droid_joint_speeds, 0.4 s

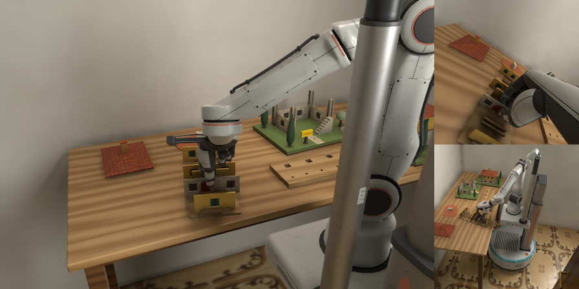R joints -63 -12 137 -69 66 88, 365 274 69, 9 -2 -100, 97 -23 9, 9, tips 21 51 177, 34 82 178, 9 82 178, -14 57 94, -30 55 84. Torso joints 374. Base. Camera -460 531 621, 84 -29 -46, -34 -94 -3

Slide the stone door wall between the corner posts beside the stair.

[0.00, 0.00, 0.00, 0.00, 0.00, 0.00, 1.00, 0.002, 0.005, -0.002, 0.001, -0.009, 0.001, 0.000, -0.014, 0.000, 0.000, 0.000, 0.000, 0.000, 0.000, 0.000, 0.000, 0.000, 0.000, 0.000]
